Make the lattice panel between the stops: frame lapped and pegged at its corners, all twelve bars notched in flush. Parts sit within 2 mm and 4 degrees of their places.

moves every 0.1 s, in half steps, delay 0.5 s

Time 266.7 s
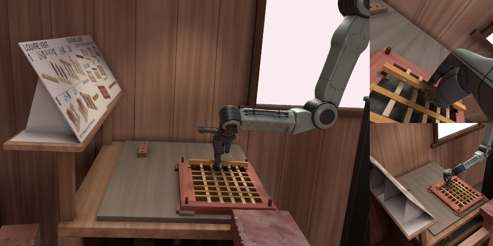C515 R540629593500599512504488599000t519541648i522568651m508552585r486549576e628572572

R501510502
R501510502
R500508500
R500508500
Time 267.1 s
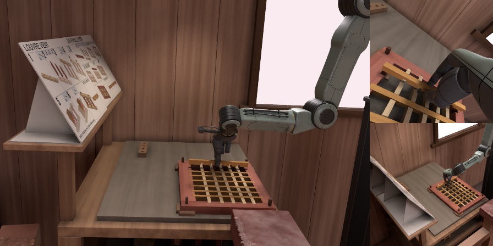C515 R540629593501600510506490599000t519541648i522568651m508552585r486549576e626571573

R502510499
R500508500
R500504500
hold
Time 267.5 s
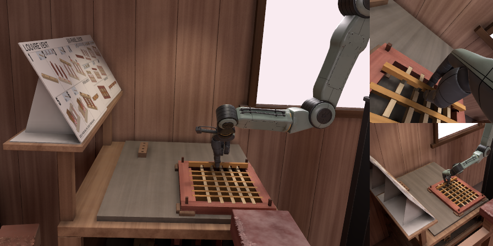C515 R540631593503600506506494600000t519541648i522568651m508552585r486549576e626571573

hold
R500492500
R500484500
R500482500
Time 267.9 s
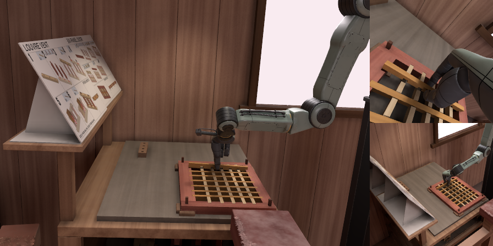C515 R540633593503600506506493600000t519541648i522568651m508552585r486549576e626571573

R500484500
R498494501501500496500
R497504499500498489500
R497504499
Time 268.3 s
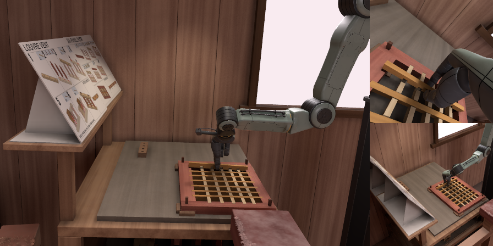C515 R540631593503600506506494600000t519541648i522568651m508552585r486549576e626571573

hold
R500500500
hold
Rt501503499
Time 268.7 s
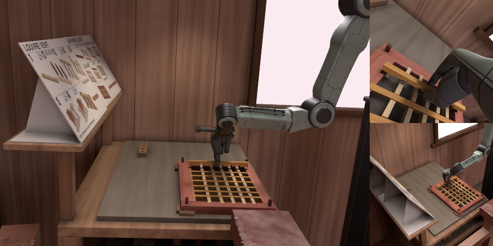C515 R540630593505600507505493600000t519541648i522568651m508552585r486549576e625571573

R500502500499502504500
R503504501500502506500
R503506501
R500508500501500502500
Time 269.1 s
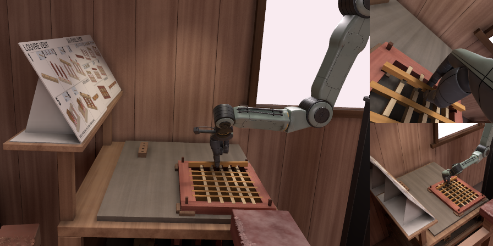C515 R540630593508599507505493600000t519541648i522568651m508552585r486549576e623570572

R500510500
R500510500
hold
R500504500
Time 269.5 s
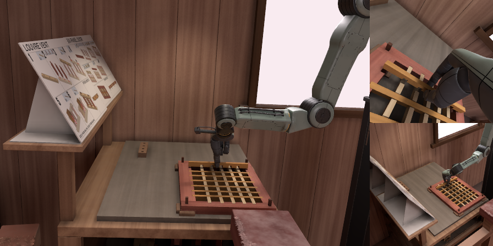C515 R540631593505600507506493600000t520541648i522568651m508552585r486549576e625571573

hold
hold
R498500501
R498498501
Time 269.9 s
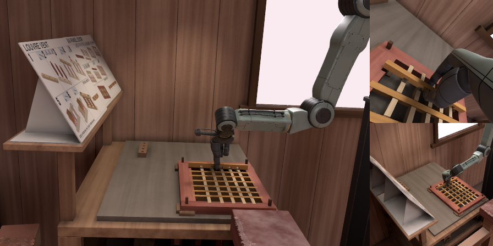C515 R540633593504600507506493600000t520542648i522568651m508552585r486549576e625571573

R498488501502500499500
R500480500504500501500
R500486500504500501500
R500496500
hold
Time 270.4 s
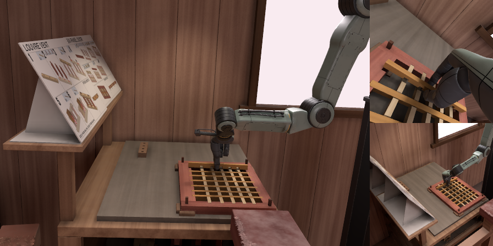C515 R540633593504600507506493600000t520542648i522568651m508552585r486549576e625571573

hold
R499504498499496498500
R501510497499494496500
R501512497499496496500t500501500
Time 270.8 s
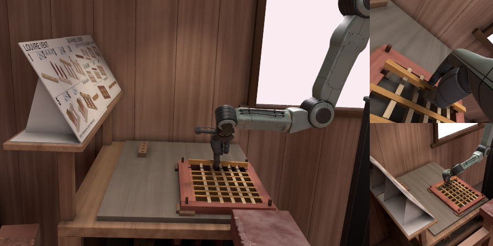C515 R540630593504599509506491599000t520542648i522568651m508552585r486549576e625571572

R500512500
R500510500
R500510500t501503500
hold
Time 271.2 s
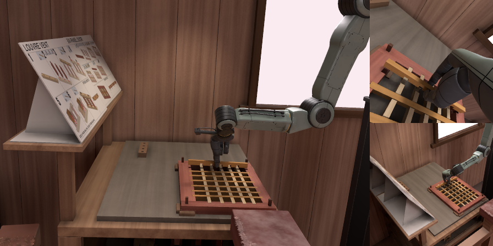C515 R540631593505599509504491599000t520542648i522568651m508552585r486549576e625571572

hold
R500500500
hold
hold
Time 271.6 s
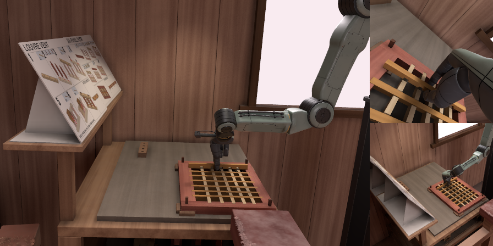C515 R540633593506599509503491600000t520541648i522568651m508552585r486549576e624571572

R500494500
R500488500
R500486500
R500488500
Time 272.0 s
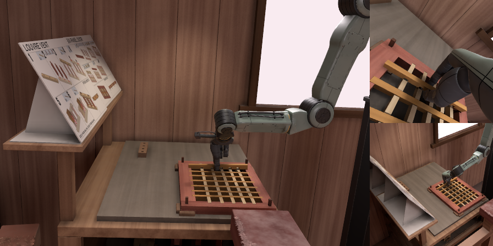C515 R540634593506599509503491600000t520541649i522568651m508552585r486549576e624571572

R501494502496502501500
R501500502491504505500
R501502502
hold
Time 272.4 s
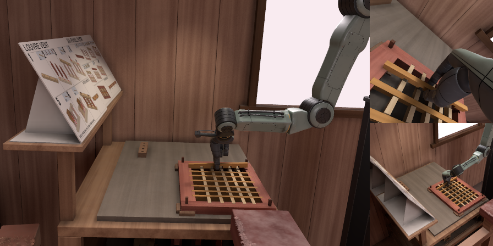C515 R540632593506599509503491600000t520541649i522568651m508552585r486549576e624571572

hold
hold
R500502500499496496500
R500504500498492494500
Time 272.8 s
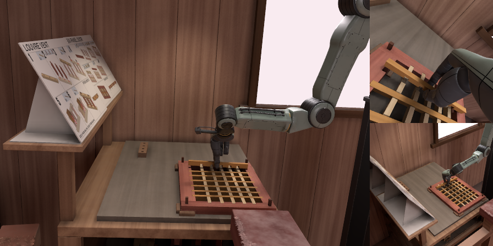C515 R540631593504600505504495600000t520541649i522568651m508552585r486549576e626571573

R500506500499494496500t499503499
R500508500
R500510500
R498510501
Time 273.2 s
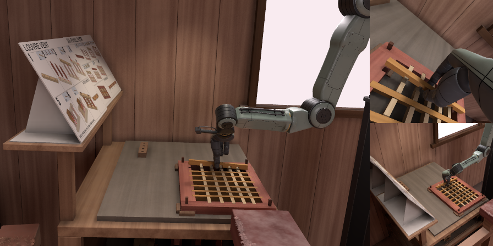C515 R540632593505600505504495600000t520541649i522568651m508552585r486549576e626571573

hold
hold
hold
hold
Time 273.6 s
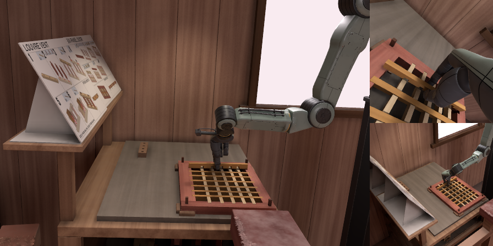C515 R540633593507600504500496600000t519541649i522568651m508552585r486549576e625571573

R500498500
R500488500502500499500
R500480500504500501500
R499484498
hold
Rt502502499
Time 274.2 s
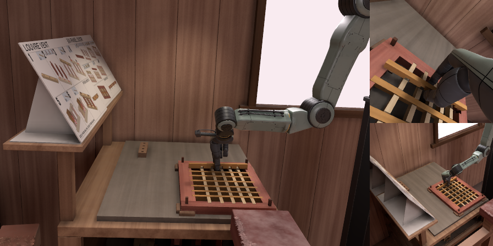C515 R540634593507600504500496600000t519541649i522568651m508552585r486549576e625571573

hold
R498500501499502498500
R498502501501506496500
R498506501500510494500
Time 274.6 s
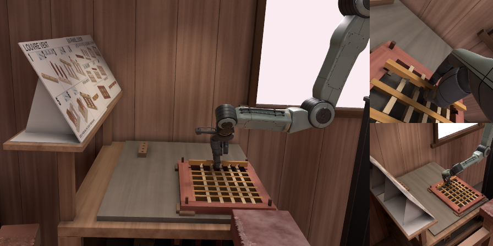C515 R540631593506600506500494600000t519541649i522568651m508552585r486549576e625571573

R497508499
R500508500
R502508499
R502508499
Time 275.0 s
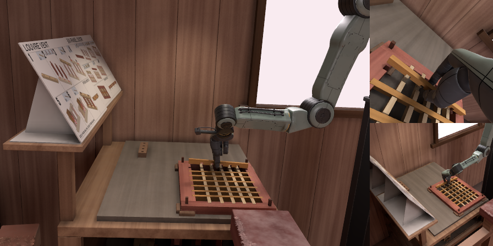C515 R540631593508599506502494600000t520541648i522568651m508552585r486549576e624570573

R500510500
R498510501
hold
R500502500
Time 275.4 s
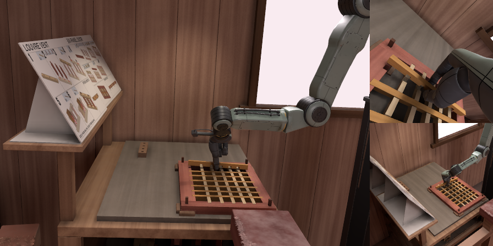C515 R540633593510599505505494600000t520541648i522568651m508552585r486549576e621570572

hold
hold
R500492500500490500500t499502500i500497499
R500484500500480500500
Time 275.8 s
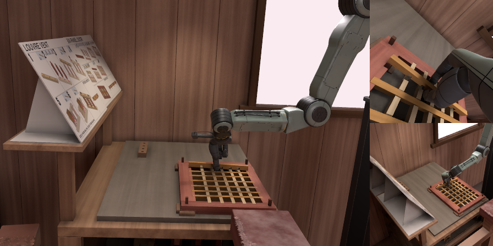C515 R540635593510599505505494600000t520541648i522568651m508552585r486549576e621570572

R500492500500486500500
R500504500
R500508500
R500510500
R500510500
R500510500
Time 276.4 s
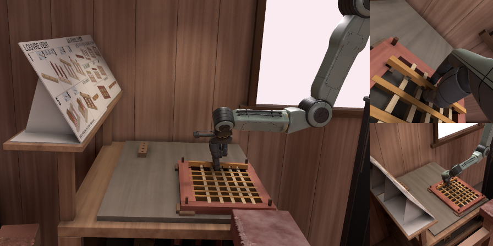C515 R540633593510599506498494600000t519541649i522568650m508552585r486549576e624571573

hold
Rt501504499
hold
hold
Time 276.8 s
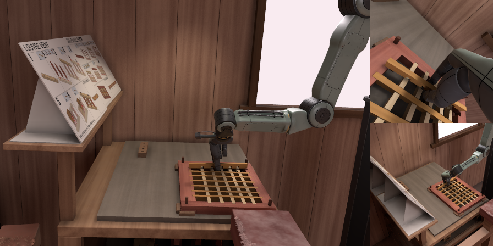C515 R540635593510599506496494600000t519541649i522568650m508552585r486549576e624571573

Rt501502500
Rt500501500i500499500
Rt500499500i500501500
hold
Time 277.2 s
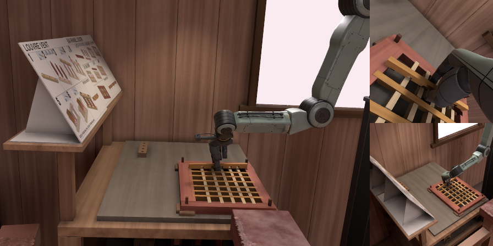C515 R540636593510599506496494600000t519542649i522567650m508552585r486549576e624571573

Rt500499500i500501500
Rt500498500i500502500
Rt500496500i500503500
Rt500495500i499507500m500500501r500500501
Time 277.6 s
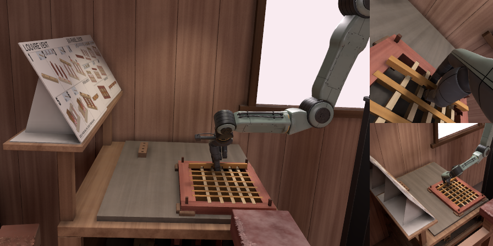C515 R540636593510599506496494600000t519542649i522567650m508552585r486549576e624571573

Rm500500503r500500503
Rt500499500
Rm500500503r500500503
hold
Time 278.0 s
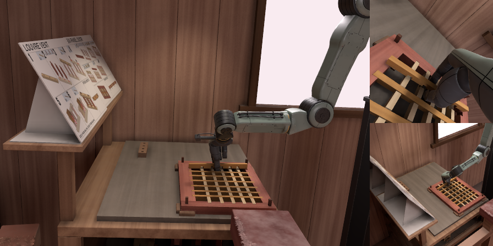C515 R540636593510599506496494600001t519541649i522568650m508552585r486549576e624571573

R500498500
R502488499503498508500
R504480499507498514500
R506478498507498514500
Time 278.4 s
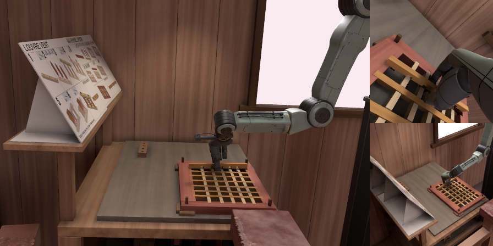C515 R540636593510599506496494600009t519536649i521575650m508552589r486549579e624571573

R506482498504498511500
R504490499503498508500
hold
hold
hold
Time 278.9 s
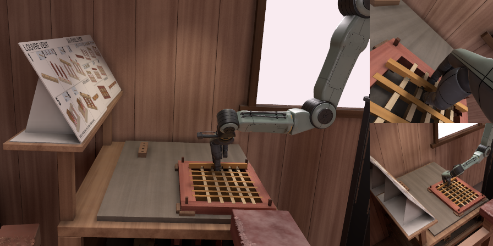C515 R540633593503600509495491599009t519536649i521575650m508552589r486549580e629572573

hold
hold
R500502500502502499500
R500504500504504499500t500502500i500498500
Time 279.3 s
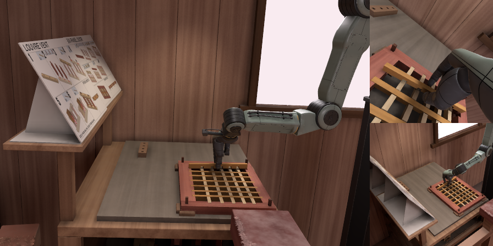C515 R540631593498599511495489599009t519536649i521575650m508552589r486549580e632572573

Rt500505500i500494500
hold
Rt500505500i501494500
Rt500504500i501494500
Rt500502500
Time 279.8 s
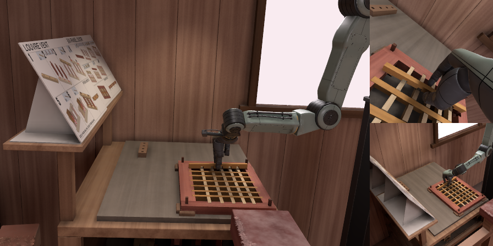C515 R541632593499599512496488599008t519537649i521575650m508552589r486549580e631572573

Rt500502499i500497498m500500499r500500499
Ri500497498m500500498r500500498
R500500500500502500500m500500497r500500497
R500490500500504500500i500498499m500500497
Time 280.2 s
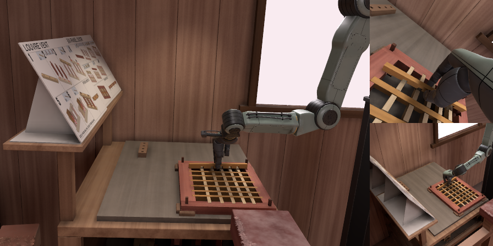C515 R540632593499599513496487599000t519542649i522569651m508552589r486549580e631572573

R499480498500508500500
R499484498498510501500
R499494498497510499500
Ri500498500m500500499r500500499
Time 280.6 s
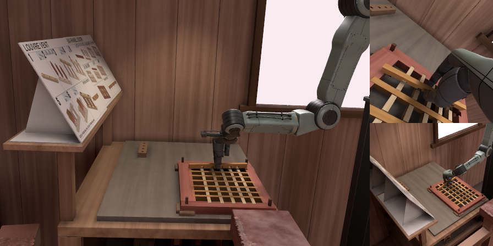C515 R540632593499599513497487599000t519541649i522568650m508553587r486549578e630572573

R500500500500502500500
hold
hold
R499506503494502496500
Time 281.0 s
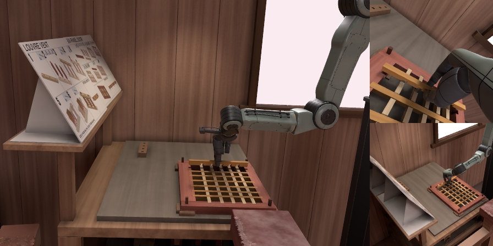C515 R540629593499599512503488599000t519541649i522568650m508553585r486549577e629572572

R498512505491502493500
R498514505494502496500
R501512502
R502510499
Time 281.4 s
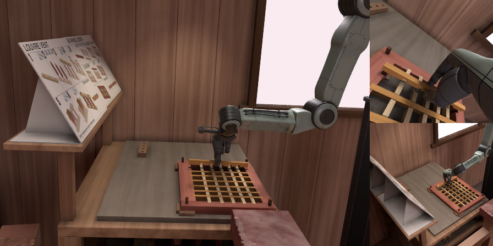C515 R540629592500599512504488599000t519541649i522568651m508553585r486549576e628572572

R502510499
hold
hold
hold
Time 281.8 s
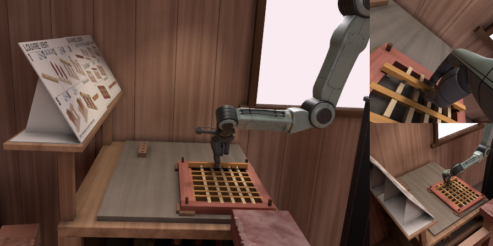C515 R540632593503600507506493600000t519541649i522568651m508553585r486549576e626571573

hold
hold
R501500497500498500500
hold
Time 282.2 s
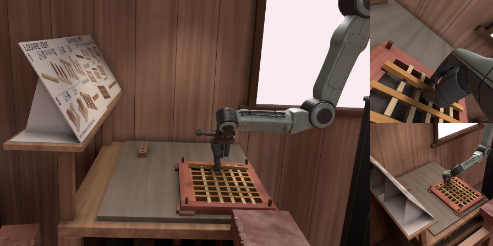C515 R540633593503600507506492600000t519541649i522568651m508553585r486549576e626571573

hold
R500504500
R500506500
R500504500
hold
Rt501503499
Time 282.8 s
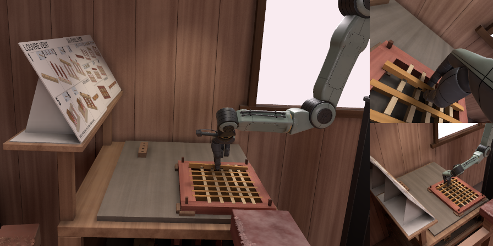C515 R541633593503600507505492600000t519541649i522568651m508553585r486549576e626571573

R500500500
hold
R498504501499500498500
R498506501499500496500
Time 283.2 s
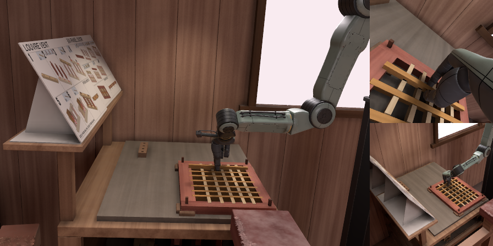C515 R540634593503600507505493600000t519541649i522568651m508553585r486549576e626571573

R500508500
R500508500
R500508500
R500508500t501501500
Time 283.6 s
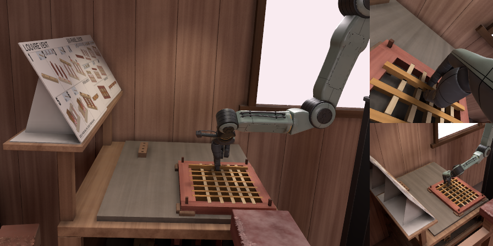C515 R540634593503600507505493600000t519542648i522569651m508553585r486549576e625571573

Rt500501500i500499500
Rt500499500i500501500
hold
Rt500499500i500501500
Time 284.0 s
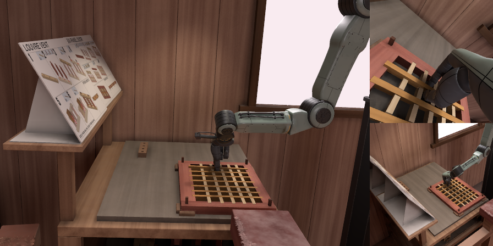C515 R540636593505600507505493600000t519541648i522568651m508553585r486549576e625571573

Rt500499500i500502500
Rt500497500i499503500
Ri499504500m500500501
Ri499504500m500500502r500500502
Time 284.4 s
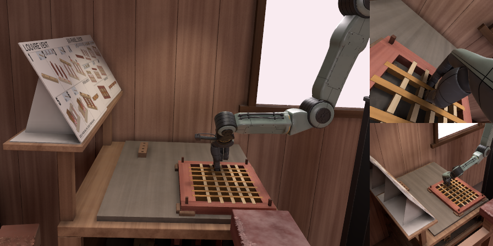C515 R540637593505600507505493600002t519540648i522569651m508553585r486549576e625571572

Rt501500500m500500503r500500503
hold
Rt500501500
Rm500500501
Rm500500501
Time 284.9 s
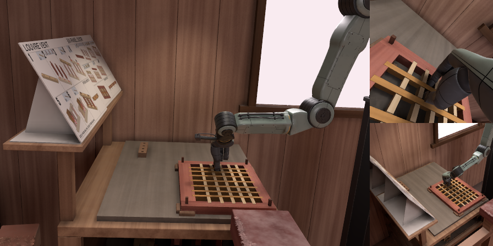C515 R540637593505600507505493600006t519538648i521573651m508553586r486549576e625571572

Rm500500501r500500501
Rm500500501
R499500498
R499494498
R501472497
R504446499500496500500t500498500i500501499
R511422500500490500500t500495500i500504499
R517410500502486499500t500491500i499508500
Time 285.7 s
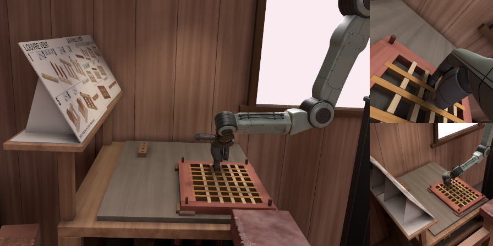C515 R540637593505600507505493600006t520539648i521575651m508553589r486549579e625571572

R519408500502484499500t500490500i499510500
R517412500499484498500
R513432500499486498500
R509456501
